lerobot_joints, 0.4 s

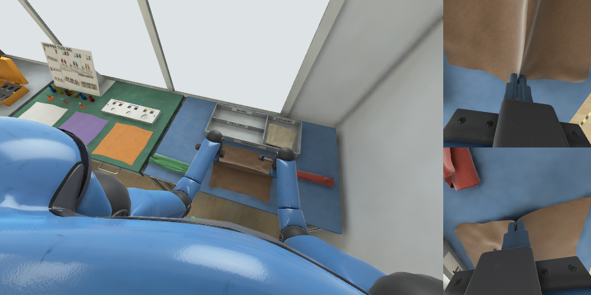R joints -11 9 83 0 -91 101, 490 -139 51, 1 0 -100, -100 0 -1, 3. L joints -6 8 84 0 -92 -84, 489 172 52, 1 0 -100, -100 -1 -1, 3. Torso joints 808. Base. Camera 95 20 897, 49 15 -86, 29 -96 0
{"right_j1.pos": -10.6, "right_j2.pos": 9.2, "right_j3.pos": 82.9, "right_j4.pos": -0.1, "right_j5.pos": -91.4, "right_j6.pos": 100.5, "right_grip.pos": 3, "left_j1.pos": -6.2, "left_j2.pos": 8.3, "left_j3.pos": 84.3, "left_j4.pos": -0.1, "left_j5.pos": -91.8, "left_j6.pos": -83.5, "left_grip.pos": 3, "t1.pos": 807.5, "forward.pos": 0.0, "left.pos": 0.0, "turn_left.pos": 0.0}

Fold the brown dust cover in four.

{"right_j1.pos": -10.7, "right_j2.pos": 7.4, "right_j3.pos": 91.7, "right_j4.pos": -0.7, "right_j5.pos": -95.9, "right_j6.pos": 100.5, "right_grip.pos": 0, "left_j1.pos": -6.1, "left_j2.pos": 6.4, "left_j3.pos": 93.3, "left_j4.pos": -0.2, "left_j5.pos": -95.9, "left_j6.pos": -83.6, "left_grip.pos": 2, "t1.pos": 807.5, "forward.pos": 0.0, "left.pos": 0.0, "turn_left.pos": 0.0}
